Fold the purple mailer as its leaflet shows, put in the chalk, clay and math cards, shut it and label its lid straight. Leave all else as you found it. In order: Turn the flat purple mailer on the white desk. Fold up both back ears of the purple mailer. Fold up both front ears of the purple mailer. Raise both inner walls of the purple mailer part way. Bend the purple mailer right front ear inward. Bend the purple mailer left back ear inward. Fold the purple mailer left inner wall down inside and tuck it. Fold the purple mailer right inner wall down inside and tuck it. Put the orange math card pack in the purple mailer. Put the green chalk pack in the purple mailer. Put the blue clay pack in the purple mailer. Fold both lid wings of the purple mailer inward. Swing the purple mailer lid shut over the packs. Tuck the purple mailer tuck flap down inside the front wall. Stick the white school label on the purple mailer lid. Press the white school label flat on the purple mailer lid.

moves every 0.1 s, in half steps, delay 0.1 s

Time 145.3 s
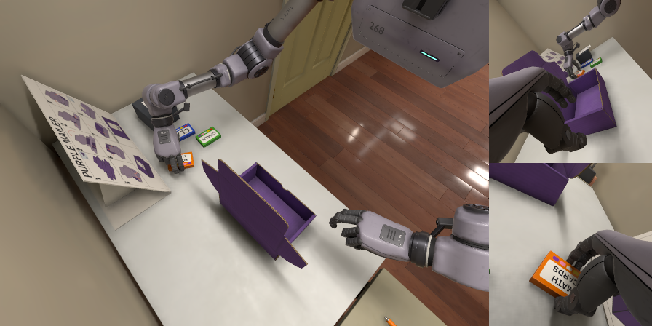C558 R449686363501600497525497403051t515512624i523579625m505579625r489540562l473538557e510629424 L566648294471594518581534452052t514487624i524420626m505419625r489460566l473462559e669626307

Rr500500497l500500498
hold
Ri500496499r500501497l500501498
R500496500
R500474500
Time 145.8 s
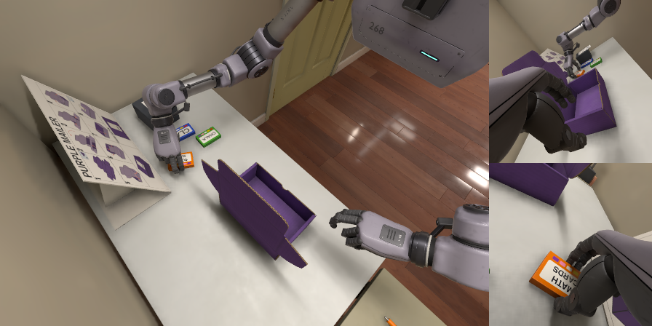C558 R449686363501600497525497403051t515512624i523578625m505578625r488541558l473538554e510629424 L566648294471594518581534452052t514487624i524420626m505419625r489460566l473462559e669626307

R498450501t500509499i500496500r500501498l500501498
R498430501
R500422500
R500416500
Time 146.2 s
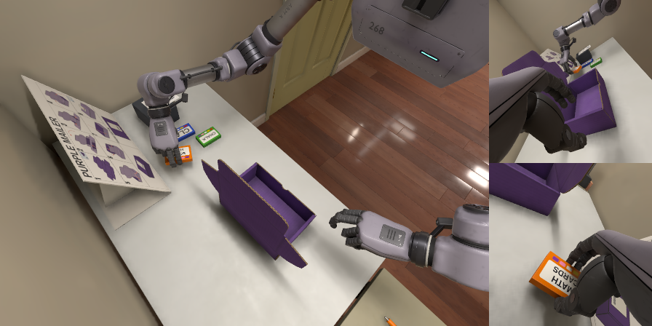C558 R449674363501600497525497403051t515512624i523579625m505578625r488542556l472539552e510628427 L566648294470594518581534452052t514487624i524420626m505419625r489460566l473462559e669626307

R500422500
R500452500
R500484500
hold
